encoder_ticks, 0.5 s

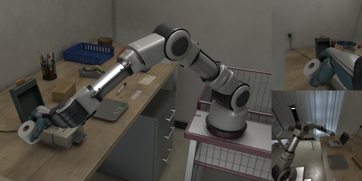R joints 37 45 -2 77 108 -57 -30, 780 -705 1006, 24 -54 -81, -71 -66 24, 60, tips 16 11 125, 23 87 127, 6 84 126, -10 42 56. Camera 1393 -60 1579, -82 -35 -45, -39 92 1
2465,2565,2030,2924,3281,1402,1708,60,16,11,125,23,87,127,6,84,126,-10,42,56

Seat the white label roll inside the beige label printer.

2583,2523,2114,2898,3360,1379,1176,45,15,32,122,23,86,127,6,65,122,-10,43,56
